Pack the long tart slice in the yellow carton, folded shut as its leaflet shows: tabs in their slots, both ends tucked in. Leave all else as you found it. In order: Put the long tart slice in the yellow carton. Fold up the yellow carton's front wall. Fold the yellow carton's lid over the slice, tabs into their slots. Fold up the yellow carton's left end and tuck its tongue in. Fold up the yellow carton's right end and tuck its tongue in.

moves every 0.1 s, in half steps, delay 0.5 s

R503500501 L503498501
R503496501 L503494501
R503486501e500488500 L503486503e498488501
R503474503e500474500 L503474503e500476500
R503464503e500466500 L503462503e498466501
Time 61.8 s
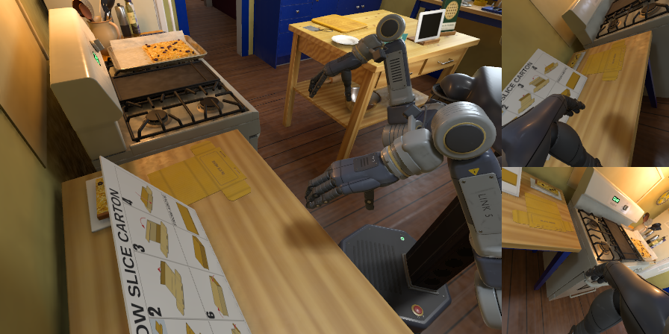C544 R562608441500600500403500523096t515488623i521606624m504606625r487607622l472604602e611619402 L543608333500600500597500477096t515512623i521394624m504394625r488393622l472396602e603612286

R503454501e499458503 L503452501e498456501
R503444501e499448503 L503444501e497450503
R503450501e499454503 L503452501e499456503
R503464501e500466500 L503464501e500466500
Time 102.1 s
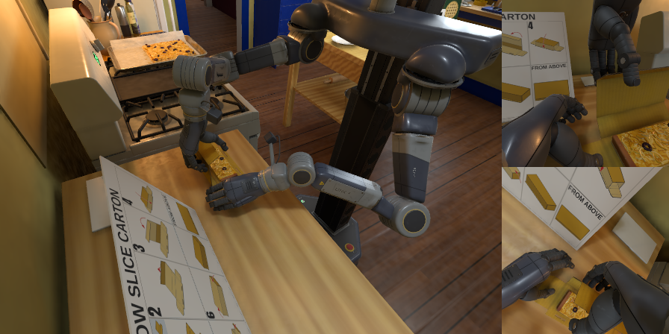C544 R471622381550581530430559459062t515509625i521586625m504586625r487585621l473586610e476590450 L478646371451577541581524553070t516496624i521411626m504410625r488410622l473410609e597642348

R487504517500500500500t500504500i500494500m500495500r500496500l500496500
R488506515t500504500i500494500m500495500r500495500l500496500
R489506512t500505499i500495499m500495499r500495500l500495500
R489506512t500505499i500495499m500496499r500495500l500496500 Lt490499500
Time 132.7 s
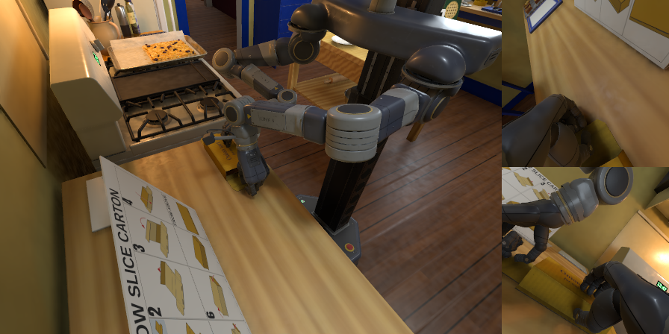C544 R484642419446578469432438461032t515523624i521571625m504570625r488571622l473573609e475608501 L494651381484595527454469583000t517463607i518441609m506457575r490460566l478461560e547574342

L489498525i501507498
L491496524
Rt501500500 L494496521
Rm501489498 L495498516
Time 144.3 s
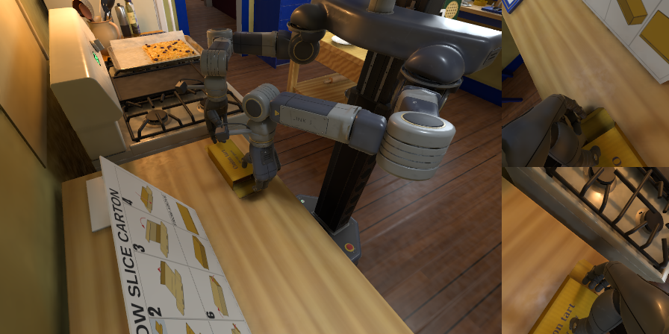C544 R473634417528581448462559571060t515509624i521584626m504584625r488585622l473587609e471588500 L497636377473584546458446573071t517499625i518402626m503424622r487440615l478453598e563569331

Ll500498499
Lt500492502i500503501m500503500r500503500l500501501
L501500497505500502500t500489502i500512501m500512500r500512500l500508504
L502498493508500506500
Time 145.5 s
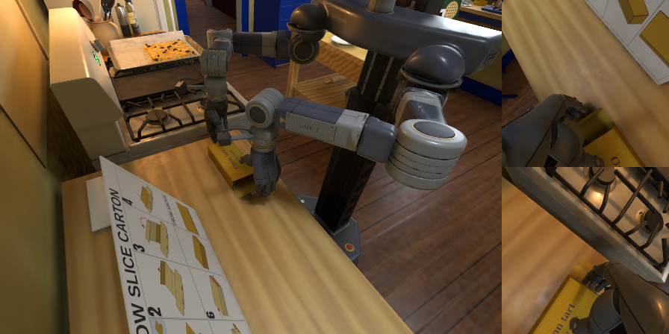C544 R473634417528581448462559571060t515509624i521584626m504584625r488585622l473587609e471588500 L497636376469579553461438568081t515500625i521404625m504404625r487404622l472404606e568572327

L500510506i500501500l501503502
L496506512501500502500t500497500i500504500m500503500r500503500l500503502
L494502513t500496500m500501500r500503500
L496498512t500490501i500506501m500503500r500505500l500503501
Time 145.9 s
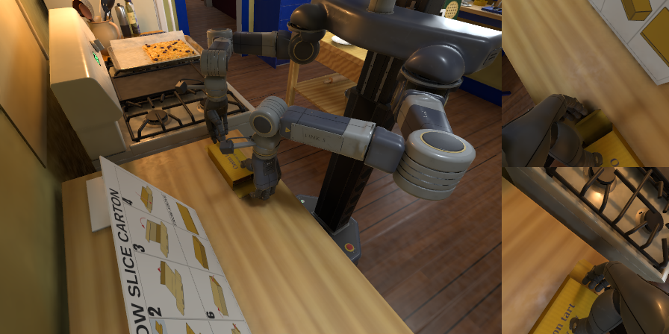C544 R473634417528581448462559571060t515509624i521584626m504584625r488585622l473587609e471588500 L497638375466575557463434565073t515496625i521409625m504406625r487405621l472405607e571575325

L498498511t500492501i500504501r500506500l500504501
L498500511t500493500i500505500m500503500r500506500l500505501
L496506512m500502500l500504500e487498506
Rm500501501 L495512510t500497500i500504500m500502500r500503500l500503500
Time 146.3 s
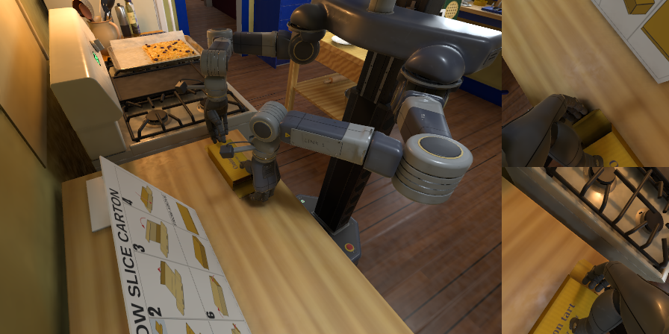C544 R473634417528581448462559571060t515509624i521584626m504584625r488585622l473587609e471588500 L496640376466574559464432564074t515497624i521409625m504408625r488408621l472408608e570577326

L498516507t500496500i500505500m500504500r500504500l500504500
L500518506t500494499i500505500m500505500r500501500l500501500
Ri499499499 L499516504t500493499i500505500m500505500l500499500
Rm500499500 Lt499504500i500499500m500502501
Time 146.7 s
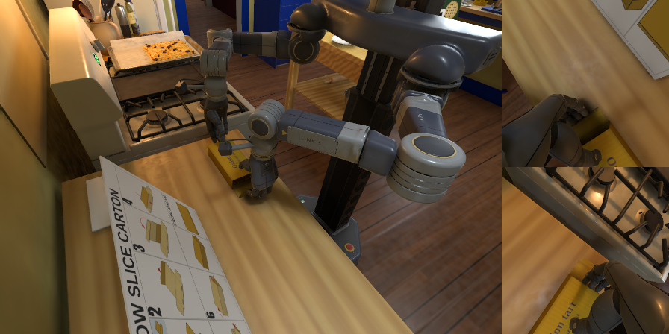C544 R473634417528581448462559571060t515509624i521584626m504584625r488585622l473587609e471588500 L495640379466574558464432564061t516488625i521414626m504411625r488415621l472413609e568577327

Li500496500l500499500
L502502506t500505500i500497500m500500501r500502500l500502500
L503488501497500499500t500501500i500496500m500500501
R504498499m501498499 L505474496494500496500t500497500i500502500m500503501r500503500l500502500
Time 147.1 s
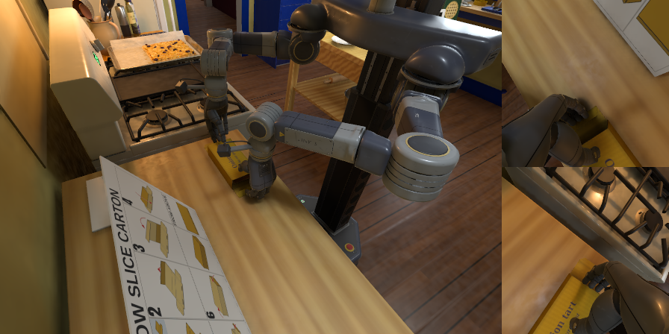C544 R473634417528581448462559571061t515509624i521585626m504585626r488585622l473587609e471588500 L494643379466574558464433564049t516483624i521420625m504417624r488418621l472417609e567578327

R514484480497498499500i500500501 L508472491492500494500t500489500i500512500m500511500r500511500l500510500
R525472462495494498500e492488471 L511480488487500494500t500488500i500512500m500512500r500512500l500511500
R522486467495496498500e495494472 L512488485487500492500t500489500i500512500m500513500r500512500l500511500
R513510483m499501500e498508488 L510490486487500492500t500490500i500510500r500511500l500511500
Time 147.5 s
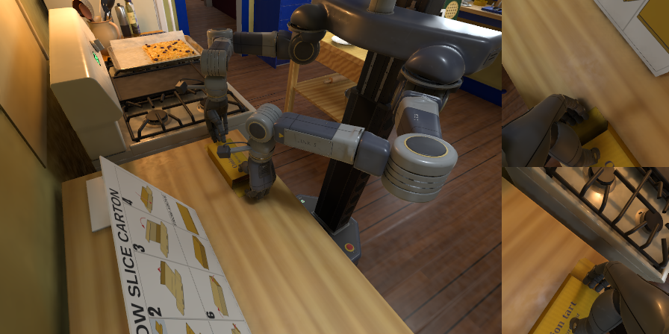C544 R473634417528581449462559571061t515509624i521584625m504585626r488585622l473587609e471588500 L494643379466574558463433565052t515487624i521421625m504420625r488418621l472416609e566577327

R506522494e500512494 L509492489485500493500t500495500i500505500m500506500r500505500l500505500
R504520499 L508492491484500491500t500496500i500504500m500504500r500505500l500506500
R506518498i501503500m500501501 L506496494486500490500t500498499m500502499
Ri501506500m500503501 L504502492487500492500t501488496i499507498m500504498
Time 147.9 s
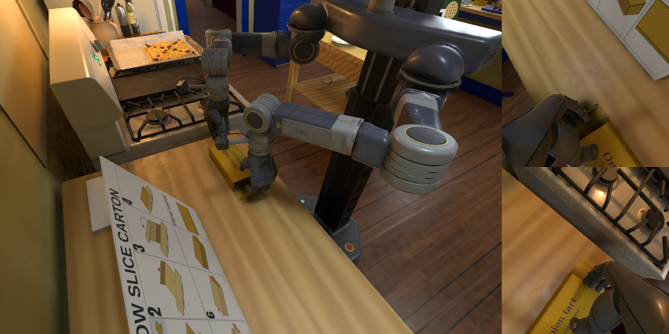C544 R476631412530579447461561569060t515509624i520584626m505583625r488585622l473587609e470586495 L496638377470580551460440570032t515477625i521430625m504430626r488429622l472426609e564572329

Ri501508500m500505502r500501500 L502506493485500493500t500497499i500502499m500501499
Ri501509500m500506502 L503506497485500493500t501490497i500505498m500503499
Ri501510500m499507502r500502500 L502506499487500492500t501486495i500507498m500504499
Ri501511500m499508502 L500508500487500492500t502483493i499509497m500505498
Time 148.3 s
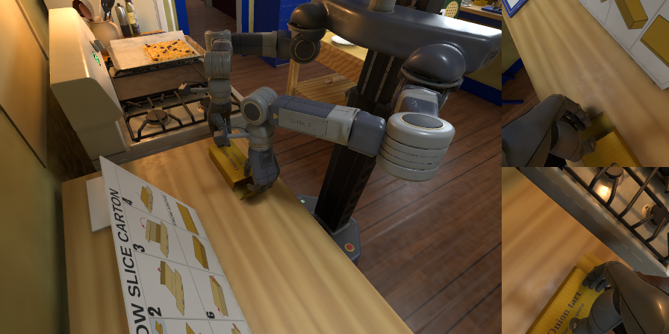C544 R476633411529579447461561569056t515509624i520579625m504581624r488584622l473587609e470587494 L497637374476587542457451576018t515470625i521437625m504438626r488437622l472434610e561568332

Ri501512500m499509502 L500510500484500491500t499509503i500495502m500497501e474494524
R505514496i501513501m499509503 L500510500487500492500t499513505e473494526
Ri501514501m499510503r499502500 L500506500492500494500
Ri501515500r499501500
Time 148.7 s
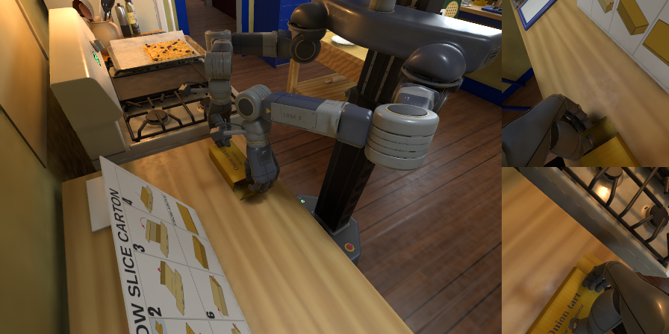C544 R476634411529580448460560570055t515509624i521579625m504580624r488584622l473587609e469587494 L498638373481593532454463581005t516462622i521442624m504440624r488438622l472436610e556567336

Rm499511502
Ri502516499r500499500
Ri502517499
Ri502517499m498511502
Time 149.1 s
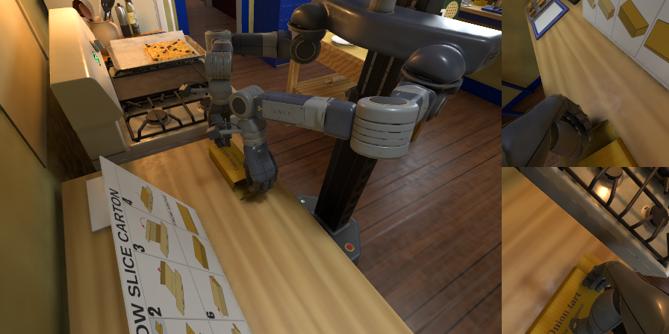C544 R476633411529580448460560569056t515509624i521580625m504581625r488585622l473587609e469587494 L498640373487597522452474584010t515465623i521440625m504439625r488438622l472436610e551566340

Ri502518499m498511502
Rm498512502 L498500501
Ri502519499
Ri502519498m498512502
Ri502520498
Rm498512502
Ri502520498 L501506497498500501500
L502518493495500498500
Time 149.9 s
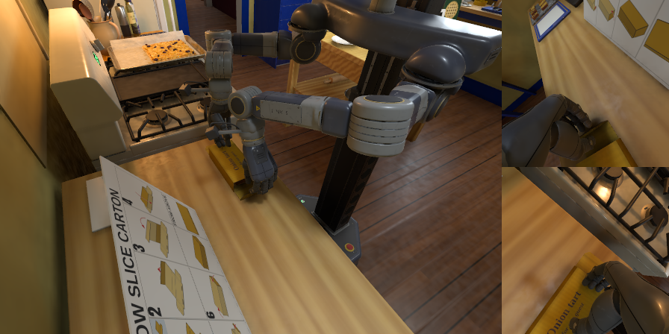C544 R477633410529580448460560569058t515509624i521582626m504583625r487585622l473587609e469587493 L498641373487597522452475584014t515467624i521439625m504438625r488438622l472436610e550566340

Ri502520498m498512501 L504528492492500496500t500497499i500501500r500502500l501502500
Ri502521498m498512501 L501530497492500496500t501491498i500504499m500501500
L499524498492500494500t500495500i500505500m500504500r500505500l500506500
Rm498512501 L500518500492500494500r500505500l500506500
L499512503494500496500t499499501i500503500m500504500r500505500l500506500
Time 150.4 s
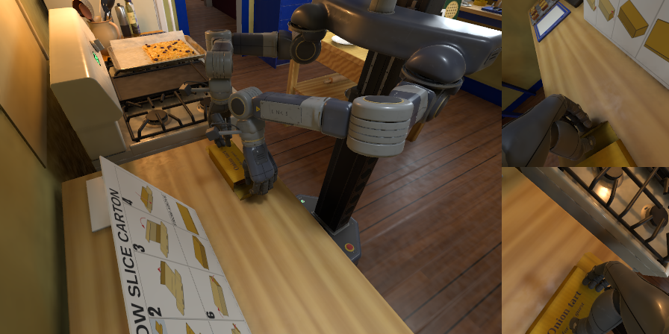C544 R477633410529580448460560569059t515509624i521583625m504584625r487585622l473587609e469587493 L498642372488597520452477585014t515467624i521439625m504438625r488438622l472436610e550567341

Ri503521497 L496506506t500497500i500505500m500504500r500505500l500506500
L494506508t500496500m500504500r500505500
Ri503521497 L494504508t500496500i500499500m500504500
L494504508t500501500m500504500r500500499
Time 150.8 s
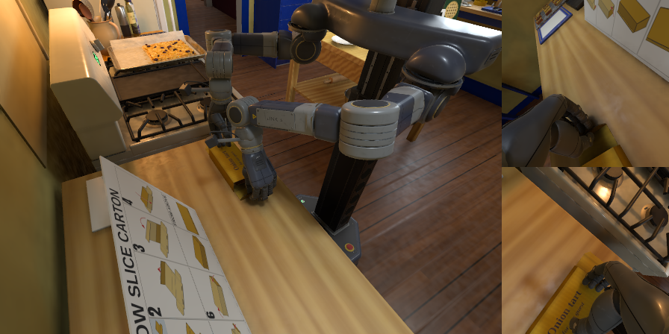C544 R477633410529580448460560569060t515509624i521583625m504584625r487585622l473587609e469587493 L499648371492599514451484586005t515462624i521443625m504441625r488442622l472441610e547570343

Ri502521498 L496498508t501491497i500505498m500501499r500502499l501502500
L496494508503500501500t503478490i499514495m500505497r501504498
L498490505506500504500t505465482i498520492m501509495
L498486505511502507500t505465481i498522490m501511495r501506497
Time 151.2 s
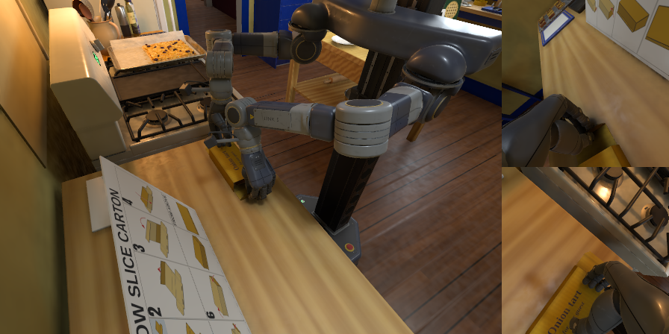C544 R477633410529580448460560569061t515509624i521584625m504585625r487585622l473587609e469587493 L498648372492599512451486586000t515461625i521446626m504446625r487447622l472447610e545570345

L498486505521502512500m501511494e532490470
Rm498510501 L496488506529500516500t502481491i497513494m500506497r500503499e545494459
L496490508532500519500t500499500i500501500m499500500r500501500e550506455
Rm498509501 L494492508534500520500t500501500i500499500m499499500r500499500l500499500e553514457
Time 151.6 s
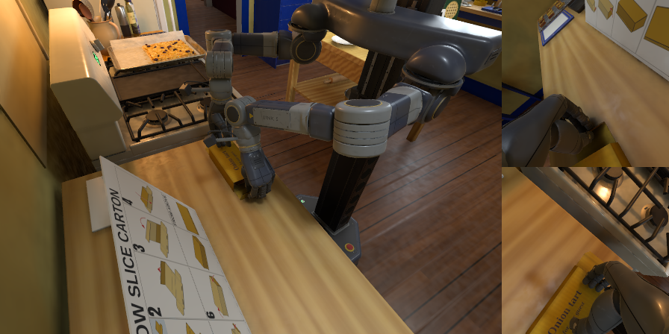C544 R477633410529580448460560569061t515509624i521584625m504585625r487585622l473587609e469587493 L498647372492599514451484586000t515458624i522446625m504445625r488446622l473449610e546570344

L493492511534500520500t500502500i499498500m500498500r500498500l500497500
L494492513534500518500t500499499i500501499m500500499r501500500l500499500
L494492513534502518500t500500499i500500499m500500499r500499500l500498500
Ri503520498m498508501 L494494513534502520500t500506499i500495499m500495500r500495500l500492500
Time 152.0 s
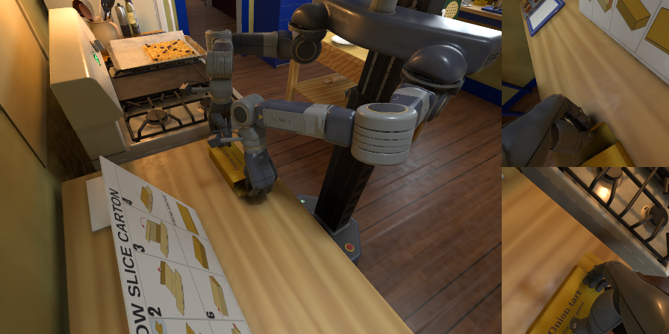C544 R477633410529580448460560569061t515509624i521585625m504586625r487585622l473587609e469587493 L498644372482593531454464581000t516458624i523446626m504445625r487446622l473449610e555569336

L494496513534500520500t500510499i500490499m500490500r500487500l500485500
L493496511532500519500t499511499i500490499m500490500r500489499l498488500e551542476
Rm498508501 L494498506532500519500t500506501i499492500m500491501r500495499l500492500e547542484
L497498503524500515500t500501501i498496500
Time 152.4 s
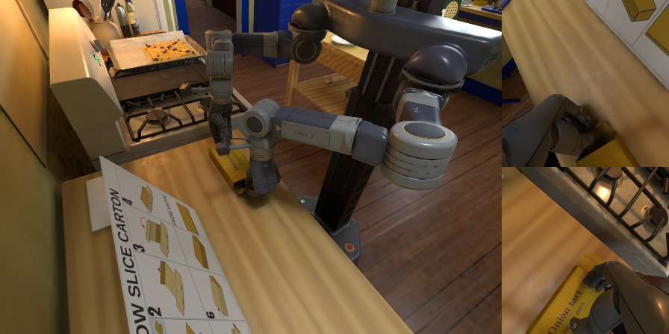C544 R477633410529580448460560569061t515509624i521585625m504586625r487585622l473587609e469587493 L497642374470580552461440570004t515462624i523443626m504442625r488444622l473447610e567574327

Rm499507501 L500498500513500508500i498499500m500501500
L503500497508500504500i498501500m500504500r500502500
L506500487505500502500i500503500
L512500479t500496500i500505501m500499500r500504500l500504500
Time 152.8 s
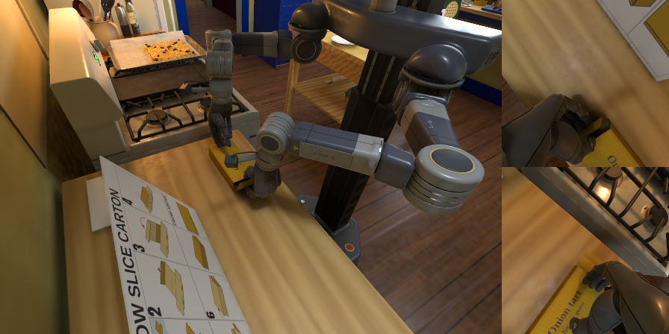C544 R477633410529580447460560569061t515509624i521584625m504585626r487585622l473587609e469586494 L496640376461560570471420552025t515472624i522432625m504432625r487433621l472434610e578583322

L516506471497500499500i501503501m500499500r500504500
Ri502521497 L514510474i500504500
L511512477497500497500t500497499m500502499
Rm499507501 L509510484497500497500t501487496i500508498m500506499
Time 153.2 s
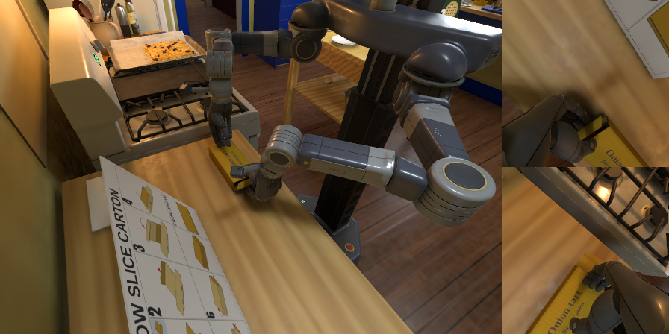C544 R477633410529580447460560569060t515509624i521584626m504585626r487585622l473587609e469586494 L497640375458553574475415546024t515471624i520432625m504432626r487435621l473433610e583587321

Lt499500500i500503500m500505500
L500502500t499503501m500504500
Lt500503501m500499500
Lt501488496i500507498m500503499
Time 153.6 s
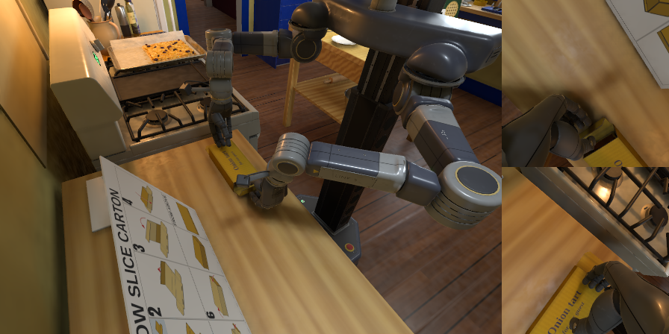C544 R477633410529580448460560569060t515509624i521584625m504585626r487585622l473587609e469586494 L500642369459554573474416547018t515467624i521436625m504432625r487439621l473436610e588588320

Lt500502500i501500500m500502500
Ri502522498 Li500499500
Li500496501m500501501
L496500501
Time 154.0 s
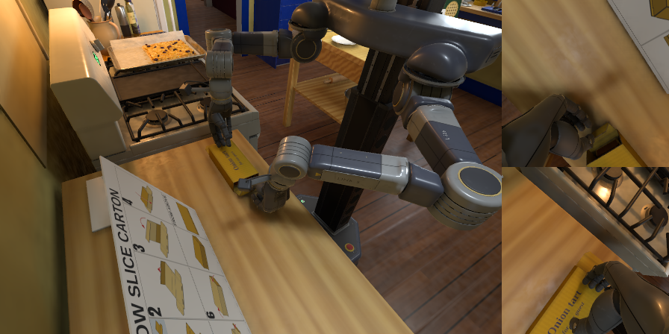C544 R477633410529580448460560569060t515509624i521584625m504585625r487585622l473587609e469586493 L501642368459555573473416548013t515466624i521439625m504437625r487439621l473436610e588588320

Ri502522497m500506500
L498502501
hold
hold
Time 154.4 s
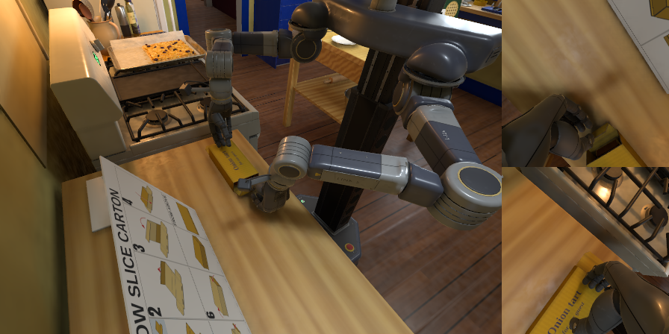C544 R477633410529580448460560569060t515509624i521584626m504585626r487585622l473587609e469586493 L501642368459555573473416548012t515466624i521440625m504439625r487439621l473436610e588588320

L499508503497500499500
L498516505
L495516510497500499500
Rm500505501 L492510513
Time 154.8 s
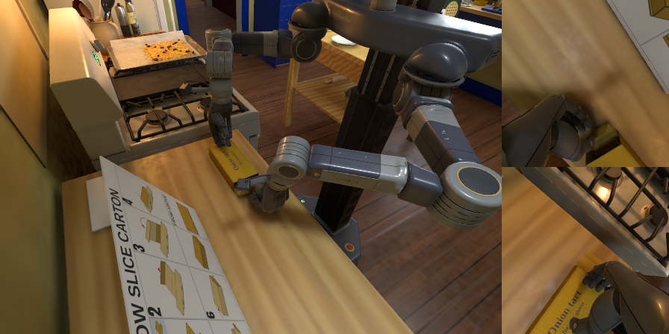C544 R477633410529580448460560569060t515509624i521584626m504585625r487585622l473587609e469586494 L500643368459555573473416548013t515467624i521440625m504439625r487439621l473436610e588588320

L491504516502500499500
Ri501523496 L491504516503500501500
L491502516503500503500t500500501m500497501
L491500516505500502500t500498501i500503500m500500501r500503500l500503500
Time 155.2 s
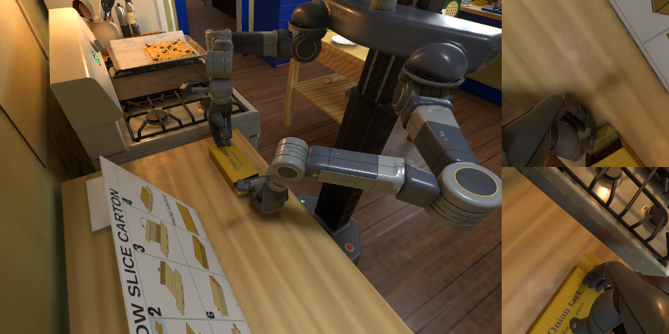C544 R477633410529580447460560569060t515509624i521584626m504585625r487585622l473587609e469586494 L500645369459556572473417549013t515467624i521440625m504440625r487439621l473436610e587589320

L491500516505500502500t501493498i500503499m500501500
Ri501523497m500504501 L492500513508500504500t502481493i499510497m500505498
L492500513508500506500t502480492i499511496m500506498r500506500l500507499
L492500513508500506500t501487495i500508497
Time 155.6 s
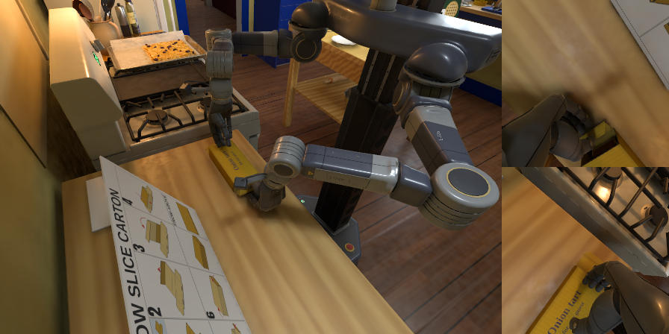C544 R477633410529580448460560569060t515509624i521584625m504585625r487585622l473587609e469586493 L498645372459555573473416548012t515467624i521440625m504442625r487439621l473436610e585590321

L493498515511500507500t501488495i500508497m501506498r500505500
L493498515515500507500t502486494i500508497r501503499
L492498513515500507500t501485494i500506498m500505498e513522502
L492498513513500508500t501488495i500503499m500503499r500501500e511518502
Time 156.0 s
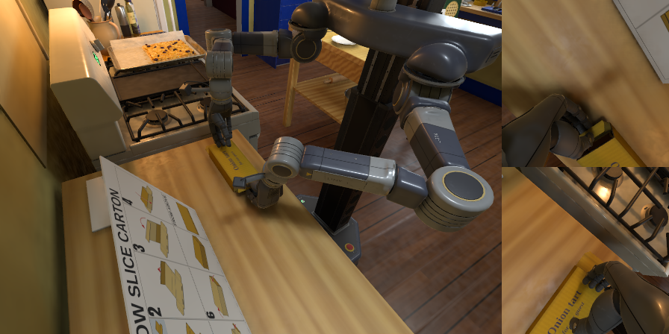C544 R477633410529580448460560569060t515509624i521584625m504585625r487585622l473587609e469586493 L497645374457550575476413544000t515459622i520444624m504444624r487442621l472441610e585593321

L491494516511500507500t500494498i500501499m500502499r499500500
Ri500523497m500503501 L489490518508500504500t500499500i500501500m500501500r499499501
L491490516t500501500i500499500m500500499r500497500l500498500
L493490515500500500500t500505501i500496501m500498500r500496500l500497500
